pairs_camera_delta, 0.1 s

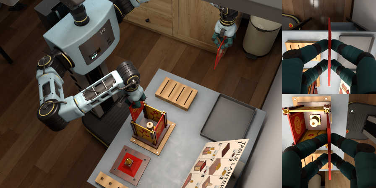R -27 34 1179, 8 48 87, -86 -41 31, 0, tips 18 -7 130, 19 7 131, -19 7 130, -19 -6 130. L 360 -225 1241, 11 50 86, 86 39 -33, 0, tips 19 7 130, 19 -6 130, -19 -6 130, -19 7 130. Base. Camera 1317, -11 -49 -86

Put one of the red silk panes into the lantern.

R: position x=+4 y=+18 z=+33 rotation rx=+0.1 ry=+0.0 rz=+0.0 thumb thumb_x=+0 thumb_y=+18 thumb_z=-10 index index_x=+0 index_y=-31 index_z=-21 middle middle_x=+0 middle_y=-31 middle_z=-21 ring ring_x=+0 ring_y=+29 ring_z=-20 | L: position x=+0 y=+0 z=+0 thumb thumb_x=+0 thumb_y=-19 thumb_z=-10 index index_x=+0 index_y=+30 index_z=-22 middle middle_x=+0 middle_y=+29 middle_z=-21 ring ring_x=+0 ring_y=-31 ring_z=-21 | base forward=+0 left=+0 turn_left=+0.0
